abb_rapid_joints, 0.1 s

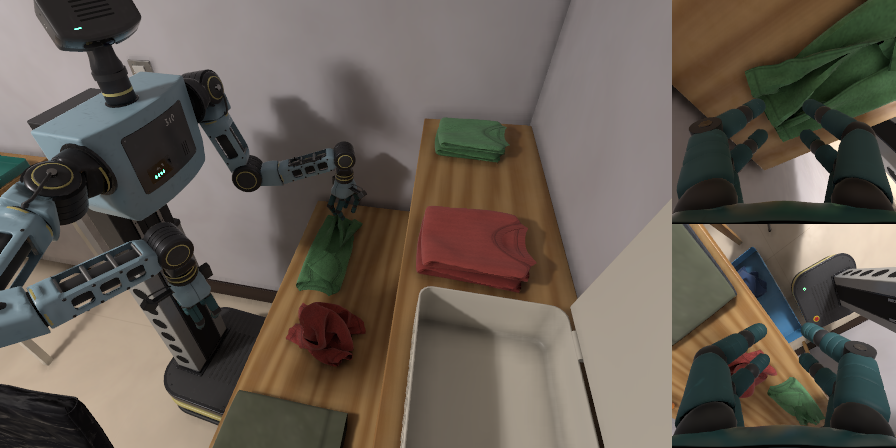R joints 62 80 -80 144 -104 84 91, 286 -234 226, -5 3 -100, -89 44 5, 33, tips 18 -24 131, 19 25 131, -19 24 131, -19 -24 131. L joints 12 -1 21 93 -5 -105 42, 429 347 77, -3 -2 -100, -43 -90 3, 36, tips 18 26 131, 19 -26 131, -19 -26 131, -19 26 131. Torso joints 809. Base. Camera 758 -587 921, -27 69 -67, 95 32 -5
T_ROB_R: MoveAbsJ [62.4,79.7,-79.7,143.9,-103.6,83.7,90.8], vmax, fine, tool0;
T_ROB_R: g_MoveTo 32.7;
T_ROB_R: Set_thumb [18.4,-24.4,130.9];
T_ROB_R: Set_index [18.6,24.6,131.0];
T_ROB_R: Set_middle [-18.6,24.5,131.1];
T_ROB_R: Set_ring [-18.6,-23.9,130.8];
T_ROB_L: MoveAbsJ [12.0,-1.2,21.5,92.7,-5.1,-105.3,42.2], vmax, fine, tool0;
T_ROB_L: g_MoveTo 36.0;
T_ROB_L: Set_thumb [18.4,26.0,131.2];
T_ROB_L: Set_index [18.6,-26.2,130.8];
T_ROB_L: Set_middle [-18.6,-25.8,131.0];
T_ROB_L: Set_ring [-18.6,26.0,131.0];
Set_torso [809.3];
Set_base [0.0,0.0,0.0];

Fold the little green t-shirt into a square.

T_ROB_R: g_MoveTo 32.6;
T_ROB_R: Set_index [18.6,24.6,131.1];
T_ROB_R: Set_middle [-18.6,24.9,131.0];
T_ROB_R: Set_ring [-18.6,-23.8,130.8];
T_ROB_L: MoveAbsJ [11.8,-3.9,24.1,93.8,-8.1,-103.9,50.9], vmax, fine, tool0;
T_ROB_L: g_MoveTo 36.3;
T_ROB_L: Set_thumb [18.4,26.5,131.7];
T_ROB_L: Set_index [18.6,-25.6,131.4];
T_ROB_L: Set_middle [-18.6,-26.5,131.6];
T_ROB_L: Set_ring [-18.6,25.9,131.6];
